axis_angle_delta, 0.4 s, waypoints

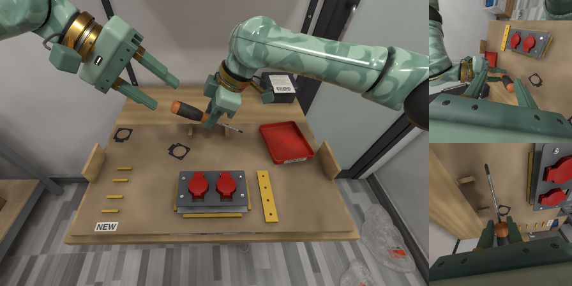R 519 14 156, 6 40 -92, -100 -1 -7, 27. L 463 101 276, 1 -70 -71, 0 71 -70, 60. Base. Head 0 50. Camera 151 0 499, 64 0 -77, 0 -100 0

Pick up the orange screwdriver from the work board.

right position: -5.2 -0.5 3.6; rotation: 0.97 0.22 0.09 16.1; gripper: 1.7
left position: -0.1 -2.8 -1.8; rotation: -1.00 0.00 0.08 0.5
base: 0.0 0.0 0.0
